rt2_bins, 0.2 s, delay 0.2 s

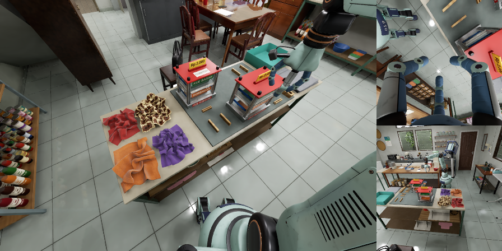R 428 -105 1197, 0 1 -100, 85 -53 0, 50, tips 0 -33 147, 29 16 146, -28 17 147. Base. Camera 43 213 1507, 55 3 -84, 5 -100 0

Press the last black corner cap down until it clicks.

1 128 128 128 128 128 128 164 128 128 128 128 128 128 128 128 128 128 128 128
